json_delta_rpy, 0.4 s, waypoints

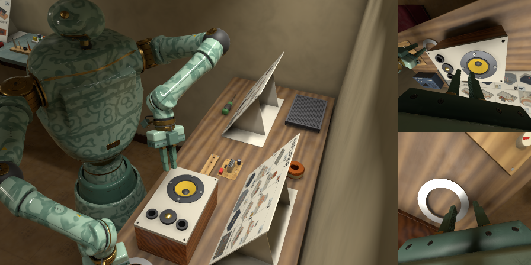R 604 -271 47, -2 2 -100, -26 -96 -1, 38. L 495 26 221, 39 -20 -90, 6 98 -19, 18. Base. Camera 1134 -411 963, -59 52 -62, 66 76 0

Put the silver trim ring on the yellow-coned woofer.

{"right": {"position": {"x": 4.3, "y": -1.1, "z": -12.0}, "rotation": {"roll": 0.0, "pitch": -0.1, "yaw": -1.6}, "grip": 0.32}, "left": {"position": {"x": -0.1, "y": 0.7, "z": 0.1}}, "base": {"forward": 0.0, "left": -0.6, "turn_left": 0.0}}
